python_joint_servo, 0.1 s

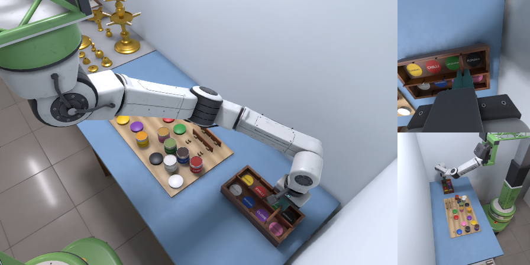R joints 4 58 81 60 -58 -81 -65, 753 -365 88, 0 0 -100, 2 -100 0, 4. Torso joints 554. Base. Camera 279 -462 935, 42 47 -78, 77 -64 3
arm.servo_j([0.078, 1.009, 1.414, 1.042, -1.009, -1.421, -1.141])
arm.gripper.move(0.004)
torso.move(0.554)
base.move(0.000, 0.000, 0.000)

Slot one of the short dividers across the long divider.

arm.servo_j([0.082, 0.994, 1.415, 1.025, -0.999, -1.403, -1.132])
arm.gripper.move(0.000)
